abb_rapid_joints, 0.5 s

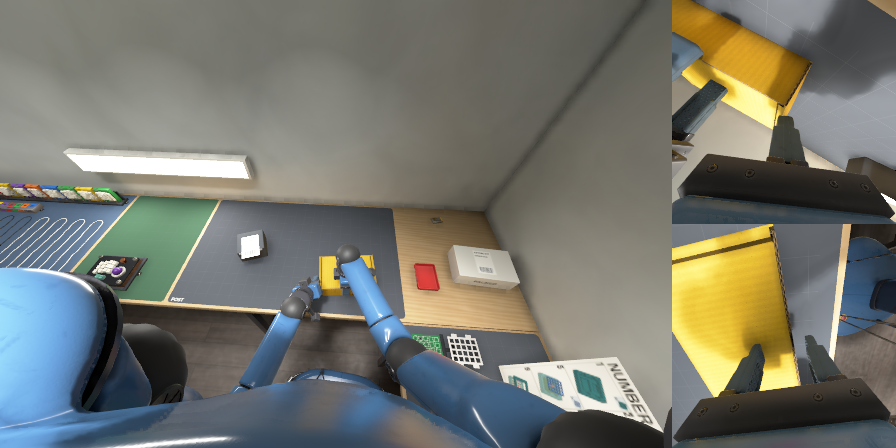R joints -33 18 74 0 -91 -69, 473 35 84, 1 0 -100, -98 -20 -1, 58. L joints -10 -19 101 -3 -32 31, 470 152 87, 75 -11 -65, -17 92 -35, 0. Torso joints 805. Base. Camera 102 12 925, 62 10 -78, 16 -99 0
T_ROB_R: MoveAbsJ [-32.5,17.9,73.6,0.0,-90.9,-69.2], vmax, fine, tool0;
T_ROB_R: g_MoveTo 57.8;
T_ROB_L: MoveAbsJ [-10.0,-18.8,100.5,-2.6,-32.5,31.2], vmax, fine, tool0;
T_ROB_L: g_MoveTo 0.0;
Set_torso [805.2];
Set_base [0.0,0.0,0.0];

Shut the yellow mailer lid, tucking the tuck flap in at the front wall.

T_ROB_R: MoveAbsJ [-29.8,17.9,78.5,1.5,-95.6,-71.7], vmax, fine, tool0;
T_ROB_R: g_MoveTo 57.6;
T_ROB_L: MoveAbsJ [-8.2,-19.6,105.7,-2.5,-37.7,25.9], vmax, fine, tool0;
T_ROB_L: g_MoveTo 0.1;
Set_base [0.1,0.2,0.0];
